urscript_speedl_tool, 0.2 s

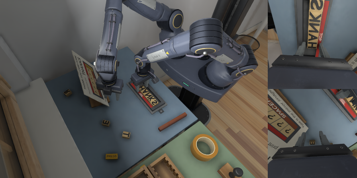R -100 746 495, 0 100 0, 98 0 -21, 48. L 50 810 600, 0 100 0, -82 0 -57, 48. Base. Camera 849, 1 81 59, 100 -1 0

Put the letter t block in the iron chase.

speedl(in_tool([0.000, 0.000, 0.000, 0.00, 0.00, 0.00]), a=5) # right
rq_move(144) # right
speedl(in_tool([0.021, 0.003, -0.098, 0.00, 0.00, -0.13]), a=5) # left
rq_move(144) # left
set_base([0.000, 0.000, 0.00])
